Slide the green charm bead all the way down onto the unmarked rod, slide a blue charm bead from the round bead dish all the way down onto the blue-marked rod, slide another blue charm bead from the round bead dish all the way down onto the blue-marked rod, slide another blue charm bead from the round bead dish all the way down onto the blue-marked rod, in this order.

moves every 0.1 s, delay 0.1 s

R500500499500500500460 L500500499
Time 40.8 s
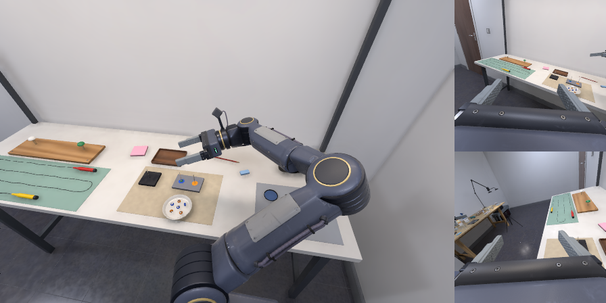C541 R463605364404522480485523596110e553574307 L397605240468513594595501532110e462541155

R498506503499505496460
R495515509498512491460
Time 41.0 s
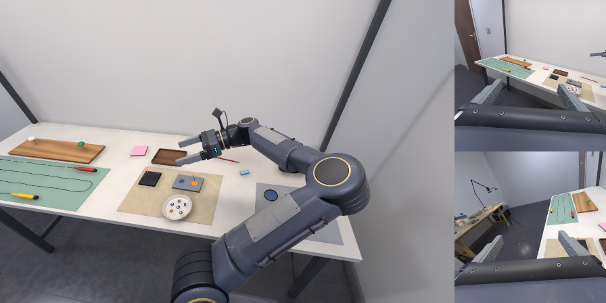C541 R463606364404522481486523596110e553574307 L397605240468513594595501532110e462541155

R492522514497518487500
R491528517495522483460
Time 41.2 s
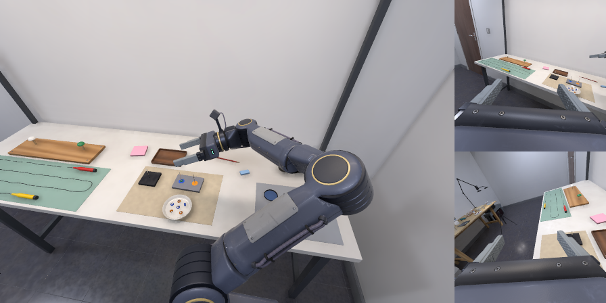C541 R462610367405530490498526597099e551571305 L397605240468513594595501532110e462541155

R491531518495524481460
R491532519495525481460
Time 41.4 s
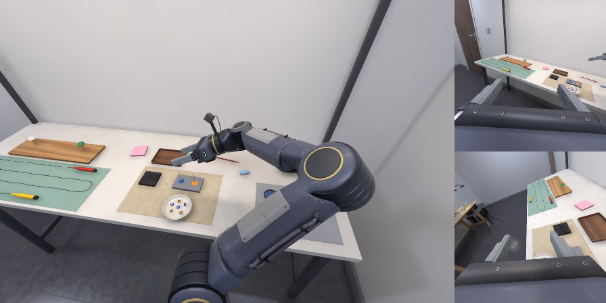C541 R460616371409542505518529594070e546564303 L397605240468513594595501532110e462541155

R491532520495525481461
R491531519495524482500
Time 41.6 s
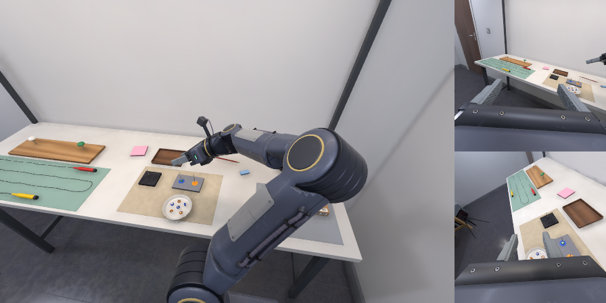C541 R458623375418555519539528587042e538556302 L397605240468513594595501532110e462541155

R491532519495525481500
R492531519496525481500
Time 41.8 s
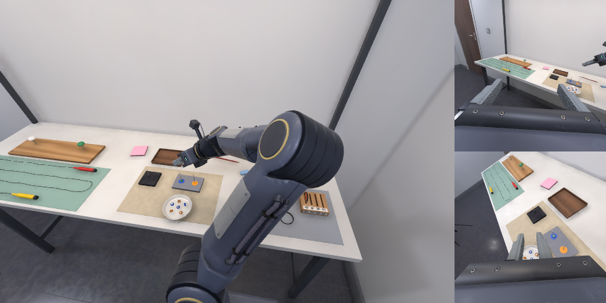C541 R456630379432566530558525577024e527549302 L397605240468513594595501532110e462541155

R494525515497522483500
R496517510497516488500
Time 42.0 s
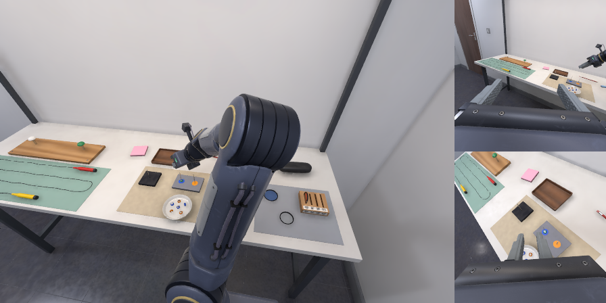C541 R454637383448576539574518565024e512543305 L397605240468513594595501532110e462541155

R498512507497514490500
R498510506498513491500
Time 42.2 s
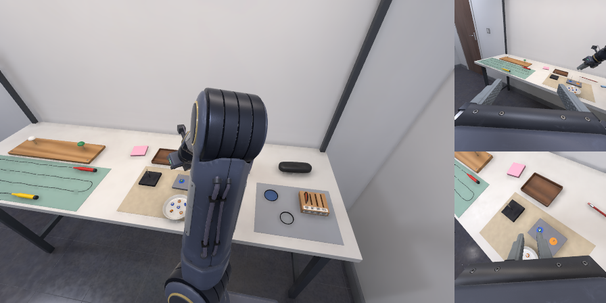C541 R454641385459581542582513555024e502541306 L397605240468513594595501532110e462541155

R498510506499510493500
R497511505499506496500
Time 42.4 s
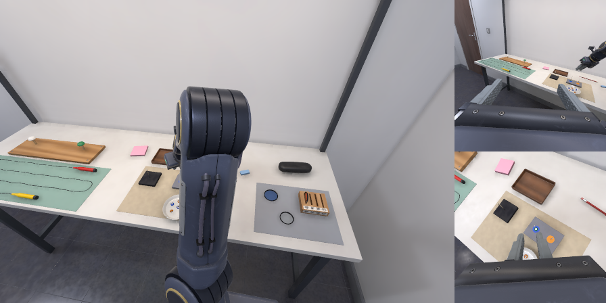C541 R453643387469584544588508548024e497541307 L397605240468513594595501532110e462541155

R498511505500504498500
R498511505500504498500
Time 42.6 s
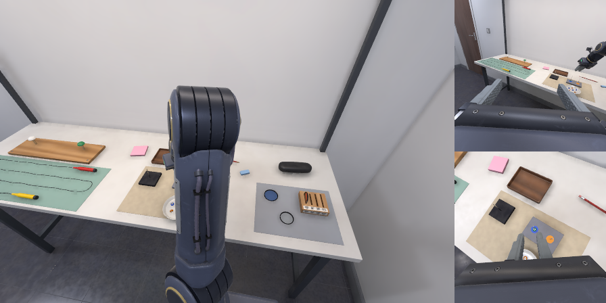C541 R452646388472585545590506544024e493541309 L397605240468513594595501532110e462541155

R499511504500505498500e480502508
R499514505501506497500e471503507
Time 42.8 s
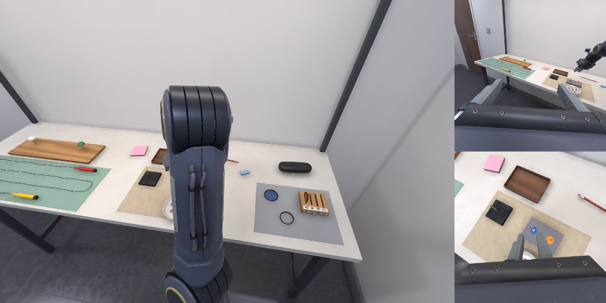C541 R452648389475585546591504541024e490542312 L397605240468513594595501532110e462541155

R497516506502506496500e464505507
R500512505501505497500e474505506
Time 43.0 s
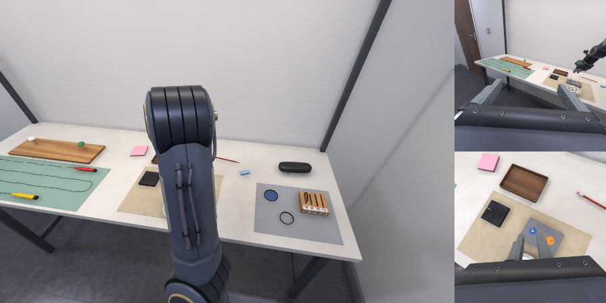C541 R451651390479586547593502537024e484542313 L397605240468513594595501532110e462541155

hold
hold
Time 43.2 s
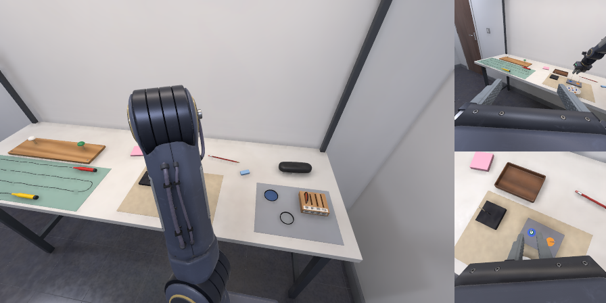C541 R451654391483586548594500534024e478544314 L397605240468513594595501532110e462541155

R501499499
R500500500
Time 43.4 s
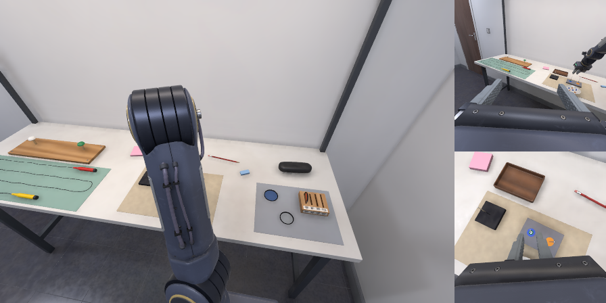C541 R451654391482586548594500534024e478544315 L397605240468513594595501532110e462541155

R497506507
R495514515
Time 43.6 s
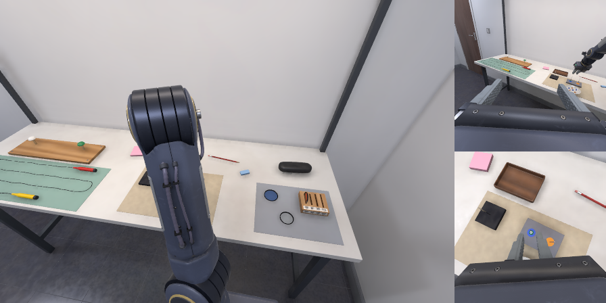C541 R451654392482586548594500534024e478544315 L397605240468513594595501532110e462541155

R496526515e486516526
R497534510e492519530
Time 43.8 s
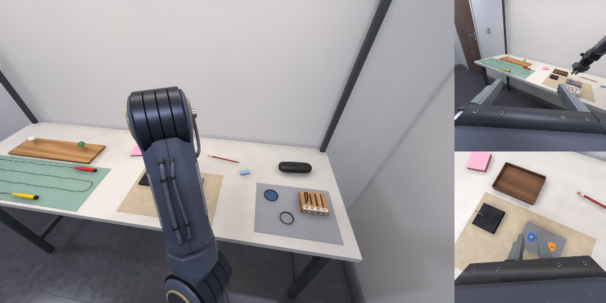C541 R450658396482586548594500534024e475546319 L397605240468513594595501532110e462541155

R499533504e500518529
R501529501
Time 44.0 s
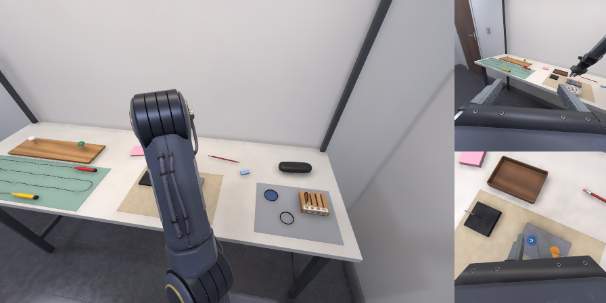C541 R449666397483586548594500534024e473550325 L397605240468513594595501532110e462541155

R501521499
R500515499
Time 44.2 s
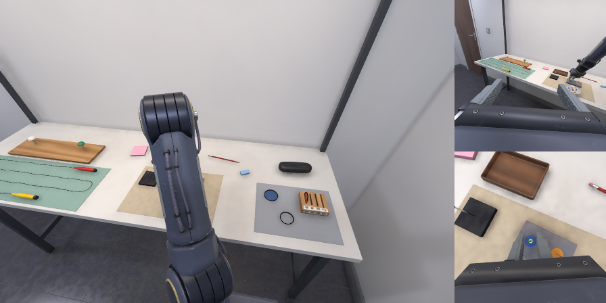C541 R449672398483586548594500534024e473553331 L397605240468513594595501532110e462541155

R500507499
hold
